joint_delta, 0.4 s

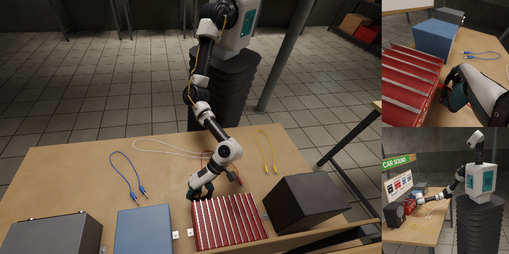R joints 14 32 67 -13 -81 128, 407 -626 35, 35 -25 -90, -59 -81 0, 4, tips 18 33 107, 19 57 108, 6 45 63, -10 43 56, -22 42 51. Torso joints 444. Base. Camera 544 -835 716, -47 48 -74, 69 73 3

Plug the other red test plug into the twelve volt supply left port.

R457506650513392489518t499490499i498515500m500499509r500496506l501497507 B500500500
